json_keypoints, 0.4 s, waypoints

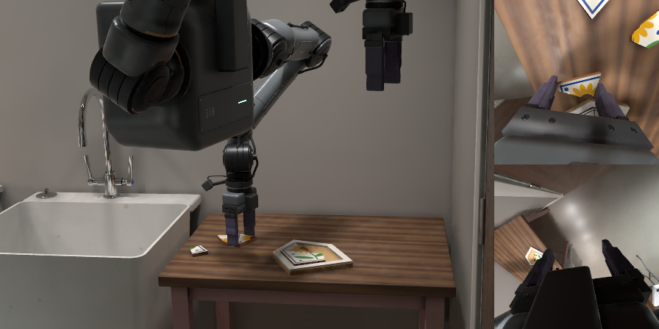R 392 9 1329, 0 0 -100, 0 -100 0, 94. L -97 402 869, 0 0 -100, 9 100 0, 71. Base. Camera 771 -1309 1496, -43 87 -22, 90 43 -4
{"right": {"points": [391.6, 9.6, 1449.3, 391.7, 66.5, 1329.2, 391.7, -47.5, 1329.3]}, "left": {"points": [-96.8, 402.1, 988.9, -92.6, 447.1, 868.9, -100.9, 356.6, 869.0]}, "base": [0.0, 0.0, 0.000]}

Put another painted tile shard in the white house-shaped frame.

{"right": {"points": [391.8, 9.5, 1449.4, 391.8, 66.5, 1329.4, 391.8, -47.5, 1329.4]}, "left": {"points": [-44.7, 450.6, 989.7, -13.5, 477.5, 869.6, -75.7, 423.1, 869.7]}, "base": [-0.1, 0.0, 0.000]}
